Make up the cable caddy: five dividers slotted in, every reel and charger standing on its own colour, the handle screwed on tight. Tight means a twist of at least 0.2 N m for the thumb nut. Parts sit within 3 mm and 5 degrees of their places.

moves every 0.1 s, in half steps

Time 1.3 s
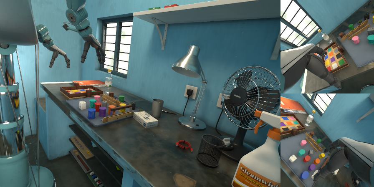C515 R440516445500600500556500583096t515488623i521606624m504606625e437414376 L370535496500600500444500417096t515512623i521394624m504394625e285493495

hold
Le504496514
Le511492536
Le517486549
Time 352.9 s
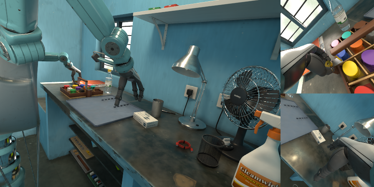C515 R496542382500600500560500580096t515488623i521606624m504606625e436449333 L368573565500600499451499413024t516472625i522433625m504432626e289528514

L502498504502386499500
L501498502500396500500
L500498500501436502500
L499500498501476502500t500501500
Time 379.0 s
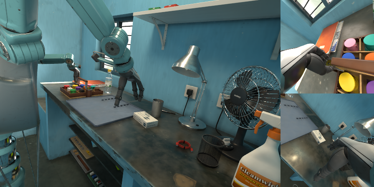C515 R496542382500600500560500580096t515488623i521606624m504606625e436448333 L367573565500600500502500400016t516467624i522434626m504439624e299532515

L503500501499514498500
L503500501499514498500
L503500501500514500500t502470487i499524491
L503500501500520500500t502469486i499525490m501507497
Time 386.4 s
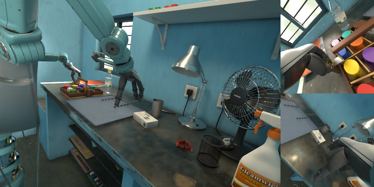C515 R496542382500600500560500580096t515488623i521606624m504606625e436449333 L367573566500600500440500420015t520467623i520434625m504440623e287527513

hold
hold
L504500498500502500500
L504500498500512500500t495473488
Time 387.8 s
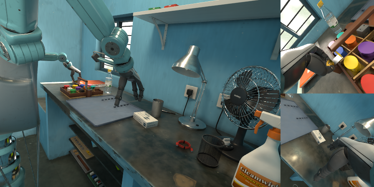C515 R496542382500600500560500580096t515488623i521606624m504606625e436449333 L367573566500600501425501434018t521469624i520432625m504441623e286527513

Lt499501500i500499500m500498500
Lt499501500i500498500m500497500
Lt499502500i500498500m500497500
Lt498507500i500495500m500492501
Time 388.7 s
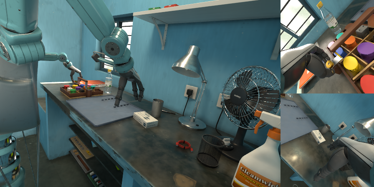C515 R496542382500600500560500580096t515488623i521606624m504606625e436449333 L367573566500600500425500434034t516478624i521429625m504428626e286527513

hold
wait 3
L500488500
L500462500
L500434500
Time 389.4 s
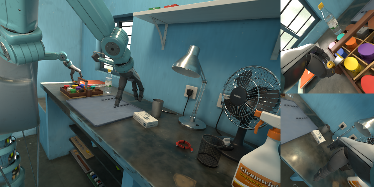C515 R496542382500600500560500580096t515488623i521606624m504606625e436449333 L367569566500600500425500434034t516478624i521429625m504428626e286526514

L500414500
L500406500
L500404500
L502414499e513466510
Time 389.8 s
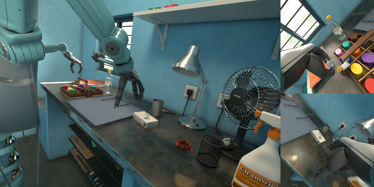C515 R496542382500600500560500580096t515488623i521606624m504606625e436449333 L367550566500600501425501434034t516478624i521429625m504428626e287520515

L500434500e513468510
L500458500
L500482500
hold
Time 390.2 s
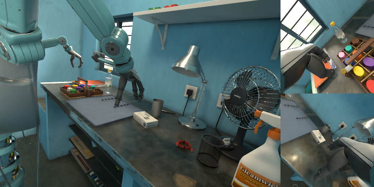C515 R496542382500600500560500580096t515488623i521606624m504606625e436448333 L367540565500600500425500434034t516478624i521429625m504428626e289515517

hold
hold
hold
hold
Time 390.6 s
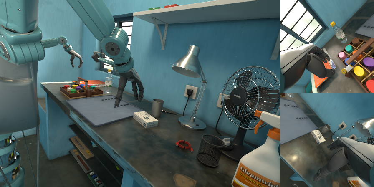C515 R496542382500600500560500580096t515488623i521606624m504606625e436448333 L367540565500600500425500434034t516478624i521429625m504428626e289515517

hold
hold
hold
hold
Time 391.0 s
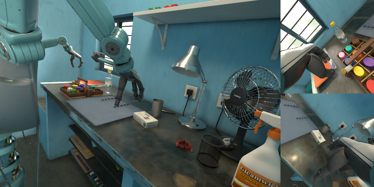C515 R496542382500600500560500580096t515488623i521606624m504606625e436448333 L367540565500600500425500434034t516478624i521429625m504428626e289515517

done
